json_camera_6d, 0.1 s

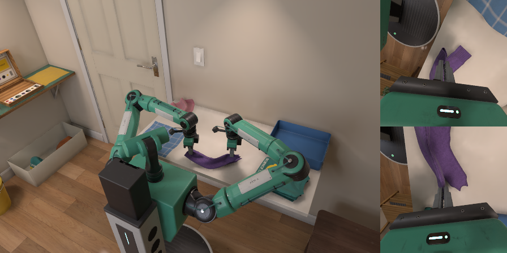R 218 143 1540, 5 79 62, 19 -61 77, 4. L 5 134 1577, 6 77 63, 19 -63 75, 4. Base. Camera 1952, -5 -78 -63
{"right": {"position": [0.218, 0.143, 1.540], "rotation": [-0.980, -0.075, 0.182, 0.189, -0.615, 0.766], "gripper": 0.004}, "left": {"position": [0.005, 0.134, 1.577], "rotation": [-0.979, -0.080, 0.185, 0.194, -0.627, 0.754], "gripper": 0.004}, "base": [0.000, 0.000, 0.000]}

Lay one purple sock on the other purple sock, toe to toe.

{"right": {"position": [0.225, 0.146, 1.577], "rotation": [-0.980, -0.075, 0.182, 0.192, -0.570, 0.799], "gripper": 0.006}, "left": {"position": [0.011, 0.136, 1.613], "rotation": [-0.979, -0.080, 0.186, 0.197, -0.583, 0.788], "gripper": 0.006}, "base": [0.000, 0.000, 0.000]}
